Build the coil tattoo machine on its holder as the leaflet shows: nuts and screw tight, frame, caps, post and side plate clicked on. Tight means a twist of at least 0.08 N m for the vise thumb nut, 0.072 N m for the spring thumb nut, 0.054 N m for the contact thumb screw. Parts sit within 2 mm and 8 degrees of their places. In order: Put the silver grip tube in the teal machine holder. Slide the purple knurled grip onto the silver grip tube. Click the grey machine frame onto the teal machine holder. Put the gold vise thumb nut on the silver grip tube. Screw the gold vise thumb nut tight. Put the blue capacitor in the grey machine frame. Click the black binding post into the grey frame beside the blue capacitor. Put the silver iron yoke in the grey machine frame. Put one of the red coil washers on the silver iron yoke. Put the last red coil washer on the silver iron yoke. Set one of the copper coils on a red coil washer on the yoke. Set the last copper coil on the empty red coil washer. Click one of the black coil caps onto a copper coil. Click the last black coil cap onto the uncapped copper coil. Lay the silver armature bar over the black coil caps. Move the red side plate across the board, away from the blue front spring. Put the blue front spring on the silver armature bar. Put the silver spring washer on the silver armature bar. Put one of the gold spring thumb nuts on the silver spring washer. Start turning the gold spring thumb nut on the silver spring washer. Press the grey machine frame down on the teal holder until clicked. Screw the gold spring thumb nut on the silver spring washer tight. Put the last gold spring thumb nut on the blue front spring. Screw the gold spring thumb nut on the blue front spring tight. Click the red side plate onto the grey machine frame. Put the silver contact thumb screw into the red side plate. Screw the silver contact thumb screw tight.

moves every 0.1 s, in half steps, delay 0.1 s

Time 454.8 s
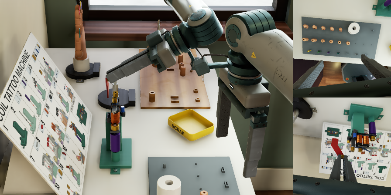C530 R479644519414550499501500400008e527604604 L547651451500600500475500597128e595604385

R512498408500498500500
R517498435
R514496465
hold
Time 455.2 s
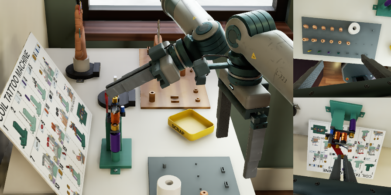C530 R480644501413550499501500400008e525604586 L547651451500600500475500597128e595604385

hold
hold
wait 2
R503498504
R502498505
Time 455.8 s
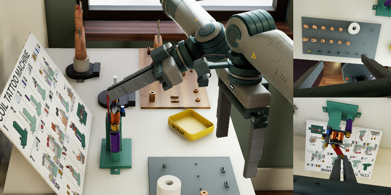C530 R481644499413550498502500400008e525604584 L547651451500600500475500597128e595604385

hold
hold
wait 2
R501502503
R503506504
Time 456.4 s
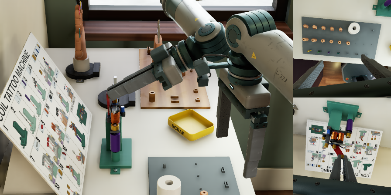C530 R481644500413550498502500400008e525604584 L547651451500600500475500597128e595604385

R503510504500502500500
R503510504
R502508501
R502506501
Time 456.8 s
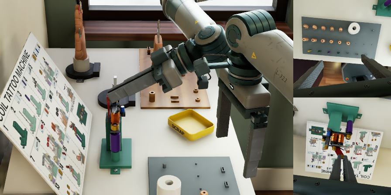C530 R481646500414550499501500400008e525605584 L547651451500600500475500597128e595604385

R502506501
R501506503
hold
R501498503500500500500
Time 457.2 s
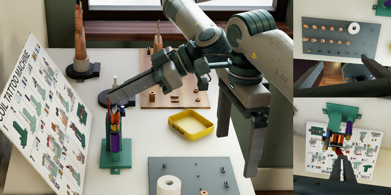C530 R481646500413550499501500400008e525606584 L547650451500600500475500597128e595604385

hold
hold
hold
hold
hold
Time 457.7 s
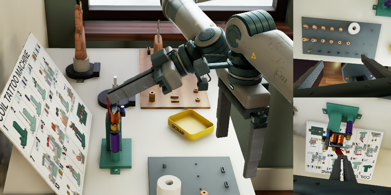C530 R481646500413550499501500400008e525606584 L547651451500600500475500597128e595604385

R501492503
R502488501
R504488502
hold
hold
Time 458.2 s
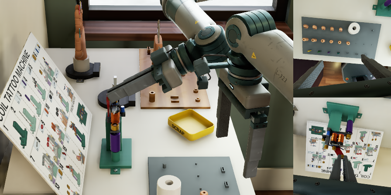C530 R481645500413550499501500400008e525605584 L547651451500600500475500597128e595604385

hold
R501498503
R499500502
R496504503
R499506502
R499506502
